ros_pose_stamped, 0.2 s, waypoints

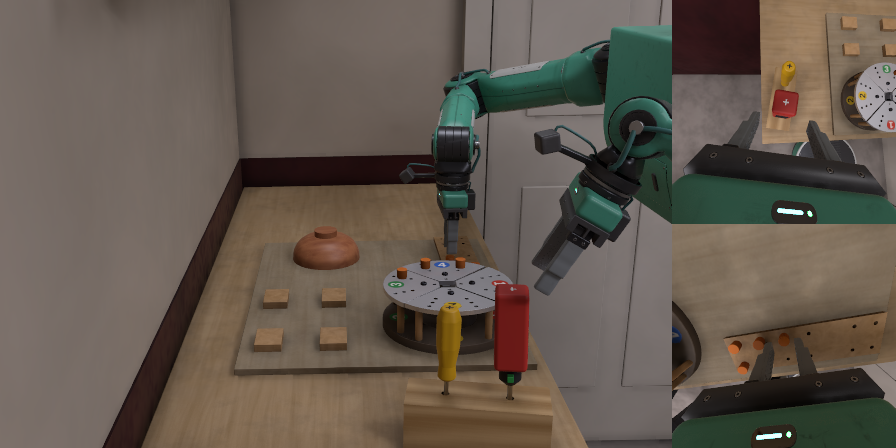R 426 -198 63, 1 1 -100, -6 -100 -1, 31. L 434 414 253, 47 -12 -87, -25 -97 0, 70. Base. Camera 743 1322 635, -5 -95 -32, -100 6 -2
right_pose: {position: {x: 0.4258, y: -0.1982, z: 0.0625}, orientation: {x: -1.000, y: 0.031, z: -0.003, w: 0.005}}
right_gripper: {position: 0.0306}
left_pose: {position: {x: 0.4344, y: 0.4137, z: 0.2527}, orientation: {x: 0.960, y: -0.124, z: 0.249, w: 0.031}}
left_gripper: {position: 0.0699}
base: {forward: 0.0000, left: 0.0000, turn_left: 0.000}

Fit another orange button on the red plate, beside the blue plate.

right_pose: {position: {x: 0.4266, y: -0.1987, z: 0.0417}, orientation: {x: -1.000, y: 0.031, z: -0.003, w: 0.003}}
left_pose: {position: {x: 0.4349, y: 0.4140, z: 0.2523}, orientation: {x: 0.960, y: -0.123, z: 0.249, w: 0.031}}
left_gripper: {position: 0.0704}
